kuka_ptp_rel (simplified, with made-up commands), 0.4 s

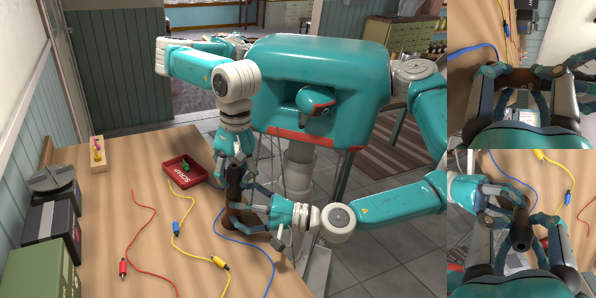R joints 100 31 -75 71 101 -93 168, 522 -65 131, 1 1 -100, -29 -96 -1, 35, tips 0 -25 122, 24 0 123, 0 24 123, -24 0 122. L joints 68 35 -79 79 9 27 -72, 522 -55 54, 11 -99 -7, 72 4 70, 43, tips 0 29 122, 28 0 123, 0 -28 123, -32 0 122. Torso joints 420. Base. Camera 991 122 521, -77 -35 -53, -42 91 1

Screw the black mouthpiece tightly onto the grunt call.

R: PTP_REL {A1 -0.04, A2 0.12, A3 0.03, A4 0.08, A5 -0.02, A6 -0.02, A7 -0.04}
R: GRIP(50.5)
R: SET_thumb({thumb_x 0.0, thumb_y -6.5, thumb_z 0.3})
R: SET_index({index_x 8.0, index_y 0.0, index_z 0.8})
R: SET_middle({middle_x 0.0, middle_y 7.6, middle_z 0.2})
R: SET_ring({ring_x -7.5, ring_y 0.0, ring_z 0.7})
L: GRIP(28.7)
